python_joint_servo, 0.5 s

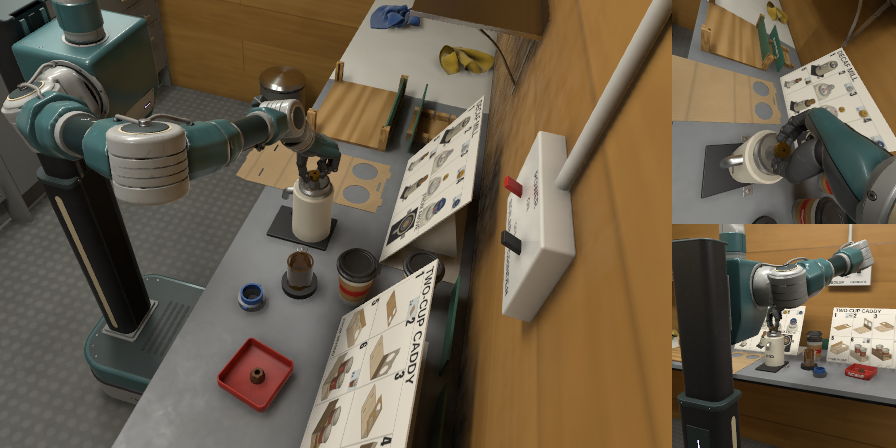R joints 109 28 -113 111 -100 39 -144, 487 77 190, -1 0 -100, 58 82 -1, 25, tips 15 26 124, 24 67 125, 6 64 125, -10 40 66, -21 39 59. Torso joints 690. Base. Camera 689 -745 912, -12 68 -72, 96 25 8
arm.servo_j([1.909, 0.485, -1.979, 1.940, -1.752, 0.679, -2.506])
arm.gripper.move(0.025)
arm.move_thumb(0.015, 0.026, 0.124)
arm.move_index(0.024, 0.067, 0.125)
arm.move_middle(0.006, 0.064, 0.125)
arm.move_ring(-0.010, 0.040, 0.066)
arm.move_little(-0.021, 0.039, 0.059)
torso.move(0.690)
base.move(0.000, 0.000, 0.000)

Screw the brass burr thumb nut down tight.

arm.servo_j([1.912, 0.437, -1.959, 2.002, -1.989, 0.877, -1.992])
arm.gripper.move(0.015)
arm.move_thumb(0.015, 0.032, 0.124)
arm.move_index(0.024, 0.059, 0.125)
